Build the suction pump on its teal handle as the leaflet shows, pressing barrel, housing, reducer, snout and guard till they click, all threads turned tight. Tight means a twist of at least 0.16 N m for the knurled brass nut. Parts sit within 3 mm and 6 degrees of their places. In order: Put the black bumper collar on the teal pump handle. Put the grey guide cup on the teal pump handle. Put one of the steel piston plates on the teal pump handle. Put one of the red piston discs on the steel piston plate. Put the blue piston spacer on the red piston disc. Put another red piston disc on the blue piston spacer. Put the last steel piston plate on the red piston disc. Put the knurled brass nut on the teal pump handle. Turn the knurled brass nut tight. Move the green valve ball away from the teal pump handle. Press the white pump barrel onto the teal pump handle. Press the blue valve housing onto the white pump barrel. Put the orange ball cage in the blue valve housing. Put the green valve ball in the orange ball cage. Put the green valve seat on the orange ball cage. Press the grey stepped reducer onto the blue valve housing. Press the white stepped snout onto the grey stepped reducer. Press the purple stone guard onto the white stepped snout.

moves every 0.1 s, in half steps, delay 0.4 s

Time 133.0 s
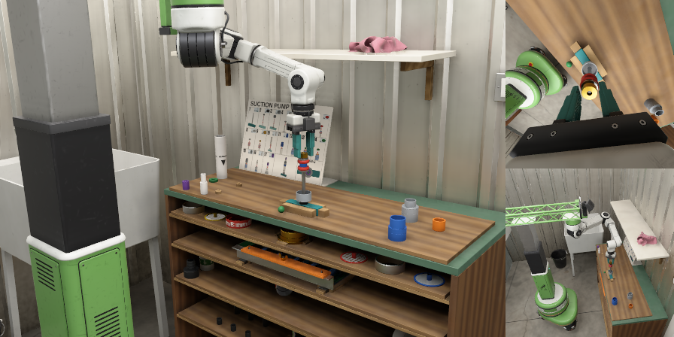C516 R532613661500600500587500549035e473526712

R500498500500390500500
R500500500500390500500e490530497
R500500500500390500500
R500500500500390500500
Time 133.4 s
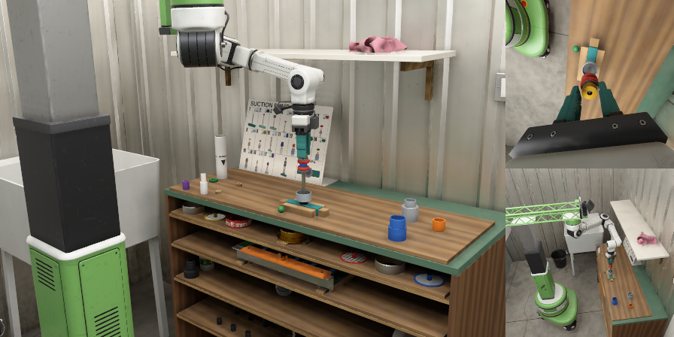C516 R532613661500600500526500597035e470532712

R498498499500388500500e490536494
R498498499500388500500
R501500498500390500500e492534493
R501500498500390500500
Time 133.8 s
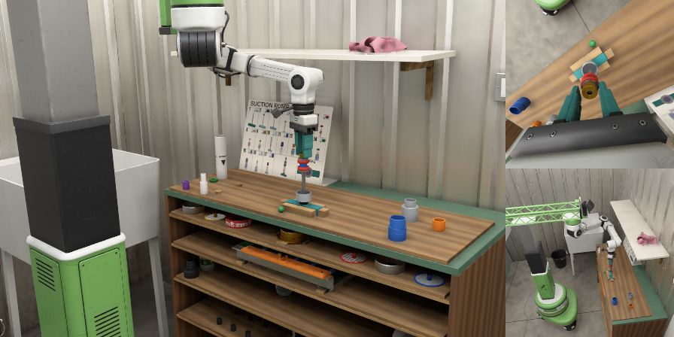C516 R532613661500600500450500586035e468538711

R500500500500388500500
R500500500500388500500e491540488
R500500500500390500500
R500500500500414500500
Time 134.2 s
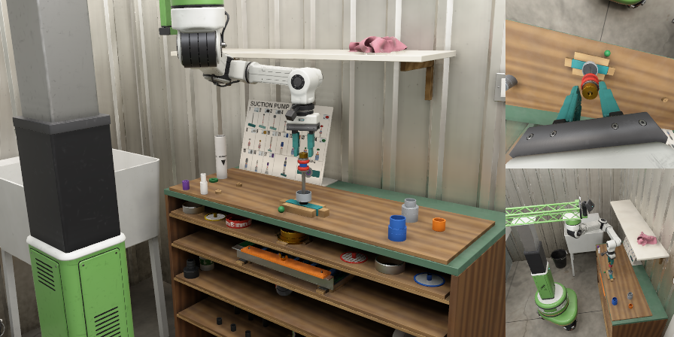C516 R532613661500600500403500524035e465546710

R500500500500456500500
hold
hold
R498498499500500500465
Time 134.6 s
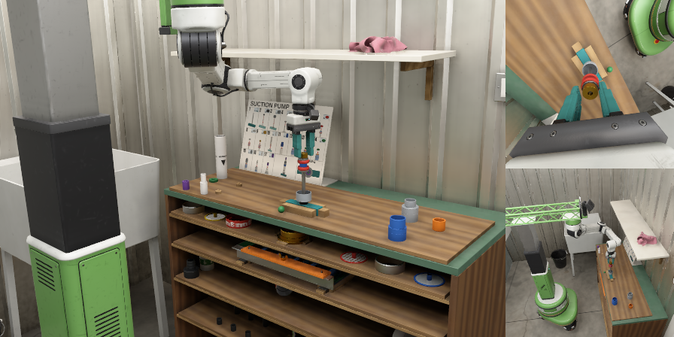C516 R532613661500600500414500448035e463554707

hold
hold
R500500500
hold
hold
